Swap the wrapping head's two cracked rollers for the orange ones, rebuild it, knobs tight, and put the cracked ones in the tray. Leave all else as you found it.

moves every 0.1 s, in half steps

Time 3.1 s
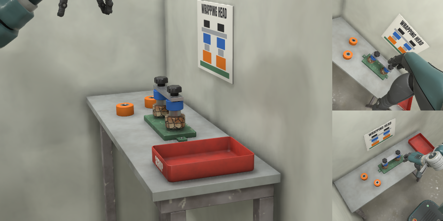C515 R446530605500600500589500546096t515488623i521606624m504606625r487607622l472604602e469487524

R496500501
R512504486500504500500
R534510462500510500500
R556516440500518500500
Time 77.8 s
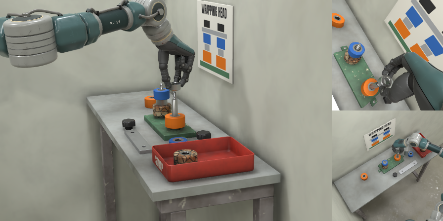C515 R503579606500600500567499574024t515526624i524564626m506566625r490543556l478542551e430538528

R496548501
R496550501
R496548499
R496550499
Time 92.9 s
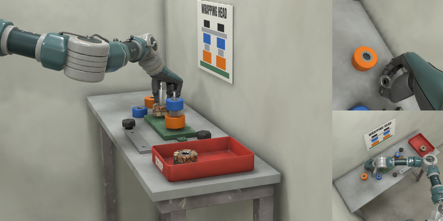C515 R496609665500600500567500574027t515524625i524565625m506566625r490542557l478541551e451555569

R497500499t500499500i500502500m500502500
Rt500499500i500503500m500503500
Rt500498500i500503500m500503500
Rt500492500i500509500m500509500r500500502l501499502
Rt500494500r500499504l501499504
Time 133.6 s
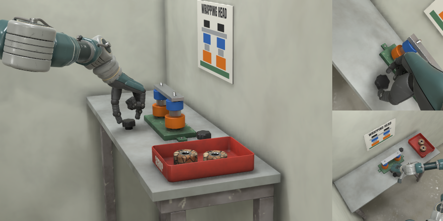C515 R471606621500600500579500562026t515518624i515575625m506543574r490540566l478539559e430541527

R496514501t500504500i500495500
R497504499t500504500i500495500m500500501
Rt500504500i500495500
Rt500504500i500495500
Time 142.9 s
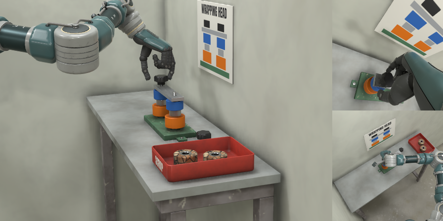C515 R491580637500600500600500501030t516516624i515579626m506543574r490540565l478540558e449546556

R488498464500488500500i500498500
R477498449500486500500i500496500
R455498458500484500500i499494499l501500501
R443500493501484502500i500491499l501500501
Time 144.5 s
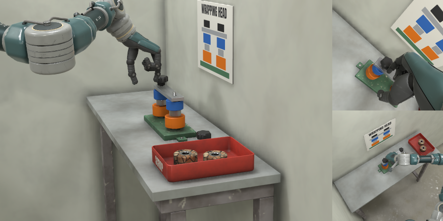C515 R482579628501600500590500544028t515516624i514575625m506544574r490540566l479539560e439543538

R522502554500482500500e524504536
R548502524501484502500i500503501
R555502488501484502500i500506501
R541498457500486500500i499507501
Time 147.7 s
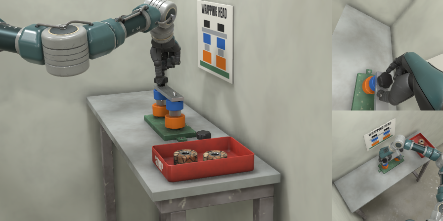C515 R494581634500600500502500600028t515517624i515577626m506544574r490540566l479539560e445546548

R498496501502414499500i500495500
R496498501502456499500t500504500i500494500
R496498499500488500500
Rt500504500i500494500
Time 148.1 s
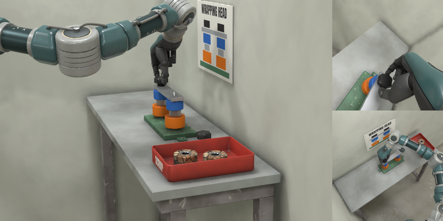C515 R494581634500600501463499593020t515522624i515570626m506544574r490540566l479539560e449548557

R497498499t500504500i500499500
Rt500501500
Rt501514496i502483495m500500499r500500498l500500499
R498500501500516500500t502528490i505467488m500500497r500500497l500500497
R498500501498544501500t504539483i507458480
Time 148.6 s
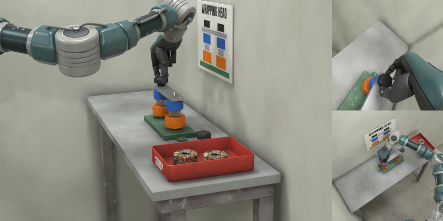C515 R494581634500600501467499594016t516525624i515568625m506544573r490540565l479539559e448548556

R497498499499564498500m500500497r500500497l501501497
R497498499499570498500t504539483m500500497r500500497l501501498e476484447
R496498499499572498500m500500497l501501498
R496498501500572500500m500500497r500500497l500500498
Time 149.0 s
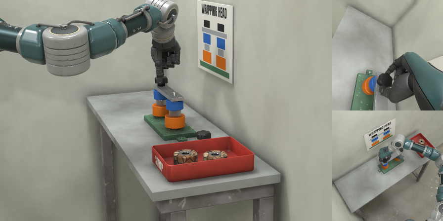C515 R494581634500600500515500599015t515526624i516568625m506544569r490540562l479540555e444545546

R496498501500572500500
R496498501499572498500m500500497r500501497l500500498
R496498501499570498500
R498498501500570500500m500500497r500501497l500501498
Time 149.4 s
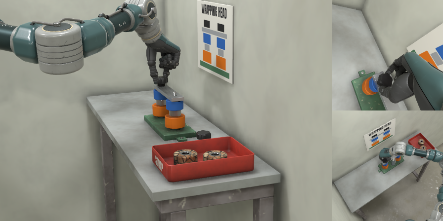C515 R494581635500600500562500579015t515526624i516568625m506544566r490541558l478540553e442544542

R498498501500572500500
R498498501499572498500
R498498501499572498500t505538483m500501499r500501499l500501499
R498498501500572500500e522502541
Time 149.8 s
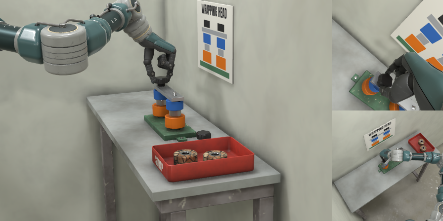C515 R494581635500600500593500537015t514526624i516568625m506544564r490541557l478542551e444545547

R498498501500572500500
R498498501498570501500
R498498501498572501500t510538483r500501499
R499498498498572501500
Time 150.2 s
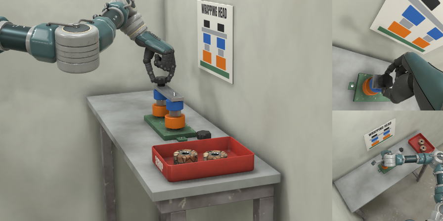C515 R494581635500600500599500487015t509526623i517568625m506545563r490542556l478542551e449547558

R497498499499562498500t514539483
R497498499499544498500
R497498499500484500500t516539483
Rt517539482
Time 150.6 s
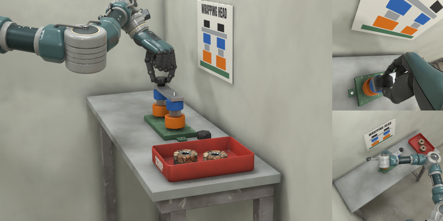C515 R494581635500600500594500465015t509526623i517568625m506545563r490543555l478542551e451548564

hold
hold
hold
R499498503500526500500
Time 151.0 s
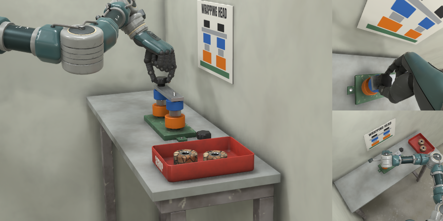C515 R494581634500600500596500471016t516525624i516568625m506545563r490543555l478542551e450548562

R499498503500550500500e513500546
R499498504500560500500e515486552
R499498504500560500500e516454548
R499498503500560500500e514428544
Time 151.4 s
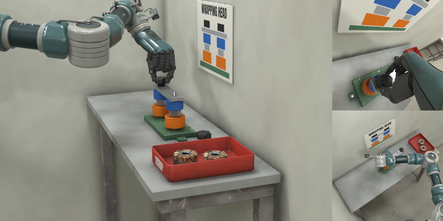C515 R494581635499600500577501437016t512526624i517568625m506545563r490543555l478542551e453544571

R498498501499558498500
R498498501499546498500t515540482i506461481
R496498499500490500500
R496498499
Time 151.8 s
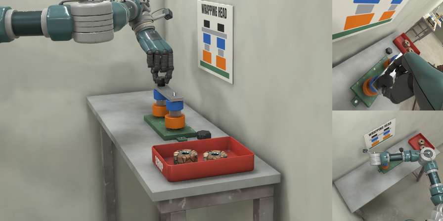C515 R494581635500600500562500422015t509526623i516568625m506545563r490543555l478542551e455534575

Rt518540482
hold
hold
R496498501500500500500t513531488i505470488
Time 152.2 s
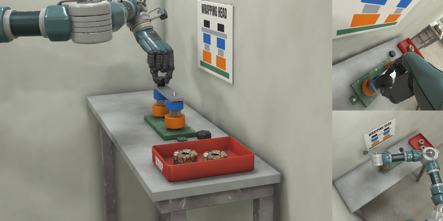C515 R494581635500600500567500426016t512525624i515568625m506545563r490543555l478542551e454534574

R496496499500496500500t505511498i501489498
R496496499t500499500i501500500e502518499
Rt500499500i501501500
Rt500499500i500502500
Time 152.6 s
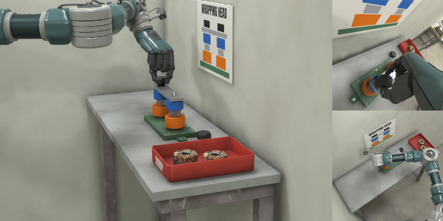C515 R494581635500600500569500427020t512523624i515570626m506545563r490543555l478542551e454536573

Rt500498500i500502500
Rt501494500i500505500m500500502r500499502l500499501
R498492501t502490500i500512500m500499505l500500503
R498468501500496500500t503492500i500509500m500500506r500499505l500499504
R500446494500490500500t502498500i500502500m500500506l501498506e496450487
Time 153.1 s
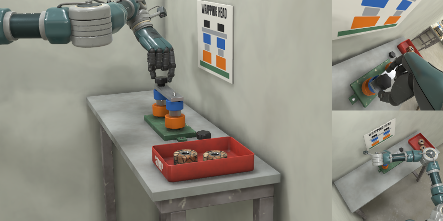C515 R494578635500600500569501428033t514515624i515581626m506544568r490542558l478542553e454535573

R510442478500476500500i500497499m500500506r500499507e489432466
R521450462500466500500i500497500l500499502e483456442
R529468446500462500500r500498503l500500502e479486429
R533484441500460500500m500500501r500500502
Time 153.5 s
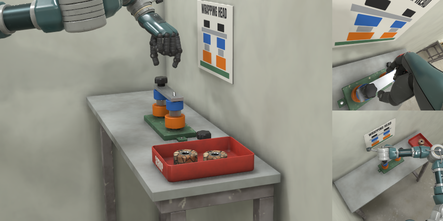C515 R498568628500600500583500444030t515515624i515578625m506544573r490540565l478540558e451526562

R533494441500460500500r500500501
R533500441500460500500
R533508441500460500500l501499501
R533516441500460500500
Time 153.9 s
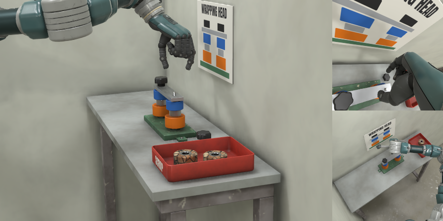C515 R506569615499600500596501471030t515516624i515578626m506544574r490540566l478539559e445529547

R533520441501460497500
R531526441501460497500
R529534446500460500500
R528540451500460500500
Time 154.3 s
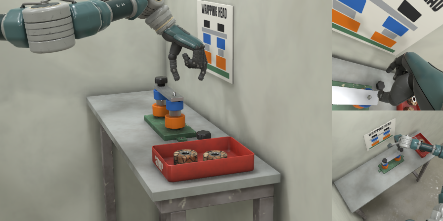C515 R514575602500600500600500501030t515516624i515578626m506544574r490540566l479539560e437533536

R525546454500460500500
R522550457502460499500
R518556465502460499500
R513562470500460500500
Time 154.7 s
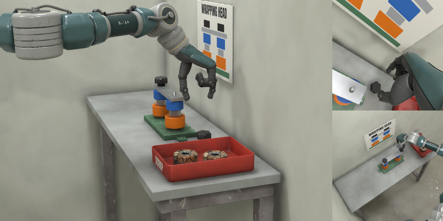C515 R519586593499600500595501530030t515516624i515578626m506544574r490540566l479539560e433535531

R510566478499460498500
R506564485499462498500
R501554491499468498500
R499540496500476500500
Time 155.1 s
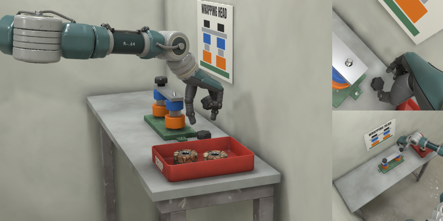C515 R521599590500600500584500555030t515516624i515578626m506544574r490540566l479539560e433537531

R497520499
hold
hold
hold
hold
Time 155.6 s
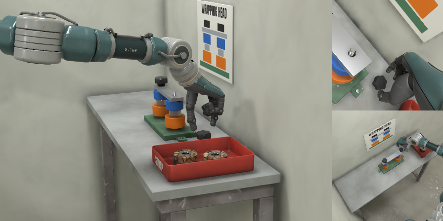C515 R521602589500600500581500559030t515516624i515578626m506544574r490540566l479539560e434538531

R496512501500498500500
R496524501t501503501i500497500
R496528501t501505501i500495500
R496522501501498497500t500505500i499495500
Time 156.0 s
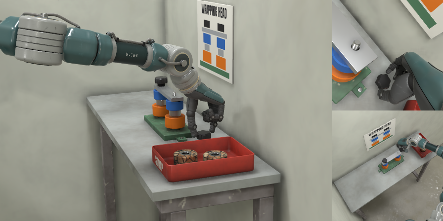C515 R521607590500600500580500560025t515519625i515574626m506544574r490540566l479539560e434538532

R496514499t500505500i500494500
R496504499500500500500t500505500i500494500
Rt500505500i500494500
Rt500505500i500494500
Rt500505499i500494499
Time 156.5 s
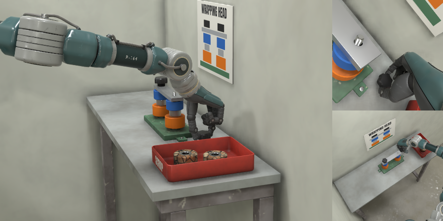C515 R521608590500600500580500560018t515523625i515569626m506544574r490540566l479539560e434539532

Rt501513496i502487496m500500498r500500498l500500498
Rt502521494i503479493m500500497r500500497
Rt501522494i503479493m500500497l501500497
R498494501500498500500t501523494i503479493m500500497r500500497l501501497
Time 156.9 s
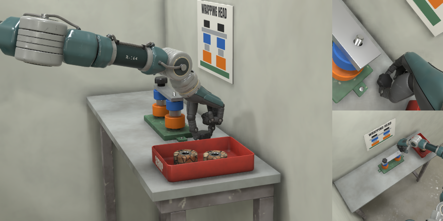C515 R521608590500600500580500560016t515524624i515567625m506544571r490540563l479539558e434539532

R496478501500490500500m500500497r500500497
R496458501500480500500m500500497l500500498
R494444502500472500500m500500497r500500497l500500498
R491440505500466500500
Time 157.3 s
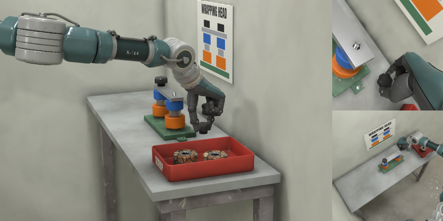C515 R521601590500600500572500570016t515525624i515567625m507544568r491540560l479539555e434538532

R490438508500462500500t502522493m500500497r500501497l500501498e506490506
R487438511502460499500e509488510
R483438514500462500500m500500497l500501498e510490511
R480442515500462500500t502522494m500501498r499501498e513494515
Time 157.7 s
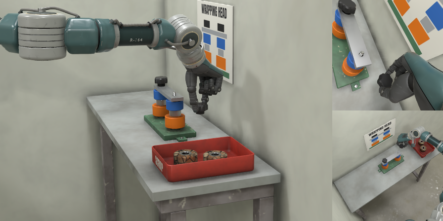C515 R519589591500600500549500587016t515525624i515567625m507544564r491541557l479540552e435536533

R477444518500462500500e512494517
R471448522501462502500e512492517
R465454528501462502500r500502499l500501499e512492517
R458464533500462500500e511492515
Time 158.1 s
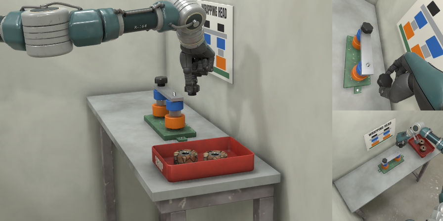C515 R513578596500600500523500597017t515525624i515567625m507545563r490542556l478541551e437534536

R455476536500462500500
R453486536500462500500
R462500531500468500500
R470508523501476502500
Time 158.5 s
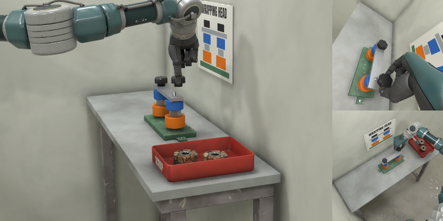C515 R505575603501600500496500600017t515525624i515567625m507545563r490543555l478542551e439534538

R483508512501486502500
hold
hold
hold
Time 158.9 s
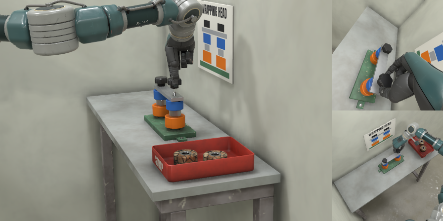C515 R503576605500600501490499600017t515525624i515567625m507545563r490543555l478542551e440534539

R496504501
R494512502
R494516502
R496514499
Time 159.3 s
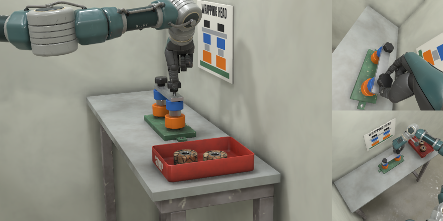C515 R503579605500600501490499600017t515525624i515567625m507545563r490543555l478542551e439534538

hold
R498502501
hold
R496498501
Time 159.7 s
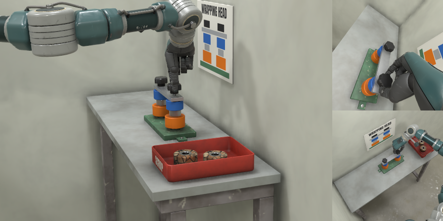C515 R503580605500600501490499600017t515525624i515567625m507545563r490543555l478542551e439535538

hold
R496500499
R496502501497508499500
R496502501497542499500
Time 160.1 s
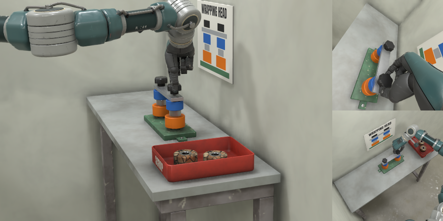C515 R503580605500600499496501600017t514524624i515567625m507545563r490543555l478542551e439535538

R496500501500580500500
R496498499500594500500
R496500501499592498500
R496500501499588498500
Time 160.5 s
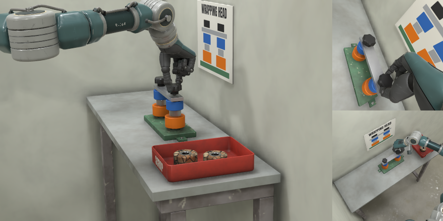C515 R503580605500600499558500582016t513525624i515568625m507545563r490543555l478542551e431535529

R496498501499588498500
R497500503500588500500
R497500503500592500500t505522494
R497500503499598498500
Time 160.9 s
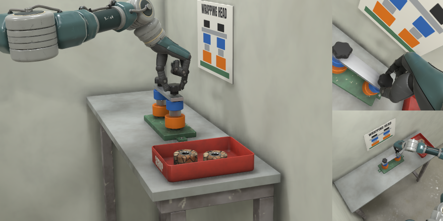C515 R503580605499600500596500529016t513525624i515568625m507545563r490543555l478542551e431535529

R497498503497584499500e530492532
R495494504497546499500
R494492502
hold
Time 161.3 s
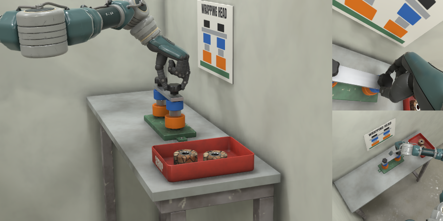C515 R503580605500600500600500500016t514526624i515568625m507545563r490543555l478542551e435534533

hold
R496498501
hold
R496496501
hold
R498498501
hold
R496498501
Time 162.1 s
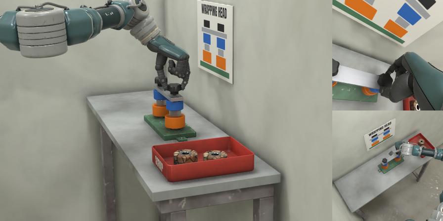C515 R503580605500600500600500501017t514525624i515569626m507545563r490543555l478542551e435534533

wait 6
Rt503513497i502486497
Rt500502500i500498500
Rt500499500i500501500
Rt500499500i500501500
Rt500498500i500501500
Rt500498500i500502500
Rt501493500i501507500m500499503r500498502l500499502
Rt501493500m500500506r500499504l500499503
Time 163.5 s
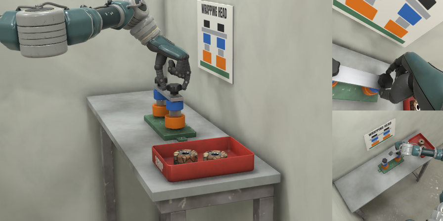C515 R503580606500600500600500501025t514520625i515575626m507544565r490542557l478541552e435534533

Rm500500506r500498507l501497504
Ri500501500m500500506l501498505
R497498499m500499505r500499503l500500503
Rm500499504r500500502l500500503
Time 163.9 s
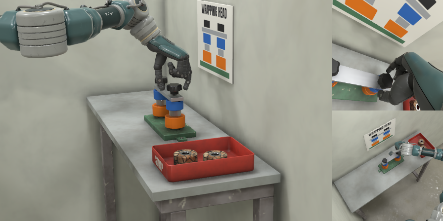C515 R503580605500600499600500501030t515516625i515578626m507544572r490541563l478539557e435534533

R493498504r500500502
R480494517
R475494514500498500500r500500502l501500502
R484496482500492500500
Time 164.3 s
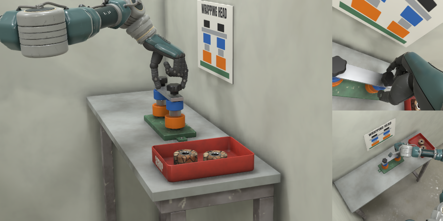C515 R500580607500600499600500502031t515516625i515581626m507544574r490541565l479539559e435534533

R485498454500486500500i500497499
R467498450500484500500i500495499
R449498473501484502500i500493499m500500501
R442498510501484502500i501491500
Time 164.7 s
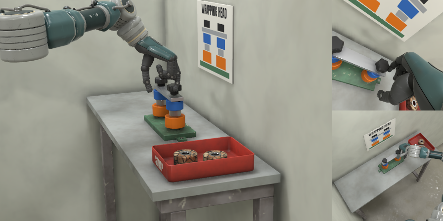C515 R493579599500600500599500512031t515516625i514581625m507544574r490541566l479539560e427534525

R459500541500482500500i501491500
R495500556500482500500i502494500
R532502546500482500500t500501500
R553502514501482502500i501504500
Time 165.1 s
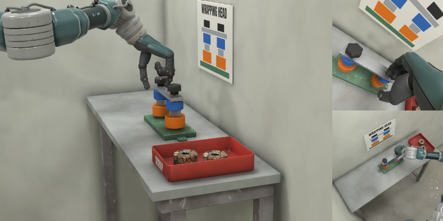C515 R494579609500600500597500525025t515516625i516569624m507543574r490541566l479539560e430535528

R550502479500484500500i500507501
R530500450500486500500i499509501
R504500436500486500500i498508501
R471500442500486500500
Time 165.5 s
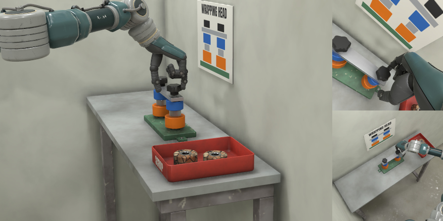C515 R500580599500600500593500536032t515516625i515584626m507544575r490541566l479539560e427534525

R448500469500484500500i499495500
R443500512500484500500i500492500
R462500546500484500500i501492500
R498500559500482500500i502496500
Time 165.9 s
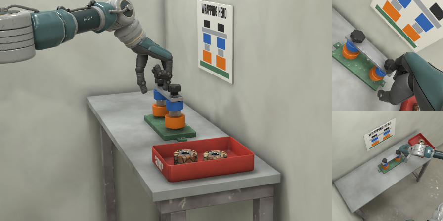C515 R491579601500600500589500546026t515516625i515572625m507544574r490541566l479539560e422534520

R534502546500482500500
R554502512500484500500i500505500
R551502477500484500500i499507500
R534500449500486500500i499508500
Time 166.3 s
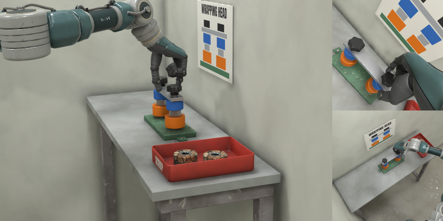C515 R500580604500600500582500557029t515517625i516579625m507544575r490541566l479539560e428535526

R505500437500486500500
R467500445500486500500i499498500
R445498474500484500500i499494500
R445498518500484500500i500492500
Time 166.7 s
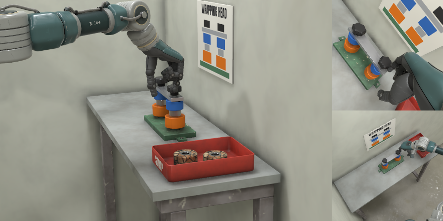C515 R495580594500600500576499565030t515517625i513579625m507544575r490541566l479539560e420534519

R466500549500482500500i502493500
R503502560498482501500
R537504543499482503500i501503501
R554504512501484502500i500507501
